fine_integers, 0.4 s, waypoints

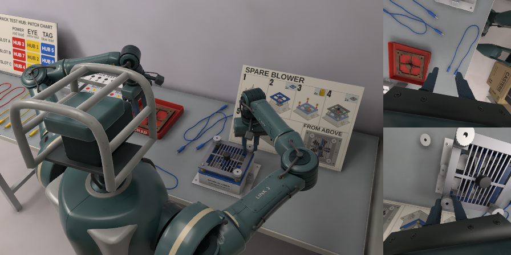R 536 -62 105, 0 1 -100, -63 78 1, 26. L 379 279 223, 1 0 -100, -98 -22 0, 42. Base. Camera -224 -486 968, 56 50 -66, 62 -78 -7
53569,-6224,10519,-10434,29560,185,2607,37855,27941,22304,-24476,19659,-80,4187,0,0,0

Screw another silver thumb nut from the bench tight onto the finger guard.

53558,-6239,10517,-10911,29419,169,1392,37833,27939,22323,-24455,19672,-101,4187,-14,-5,0
